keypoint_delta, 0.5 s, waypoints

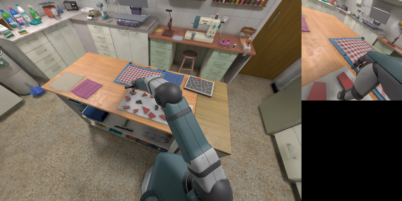R -158 691 628, -29 96 0, -12 -4 99, 48, tips 15 4 124, 15 89 126, 7 44 74. Base. Head 19 53. Camera 733, 0 80 60, 100 0 0

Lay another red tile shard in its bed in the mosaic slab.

R441502469653499584571501530t500500500i500500500m500500500 B500500500
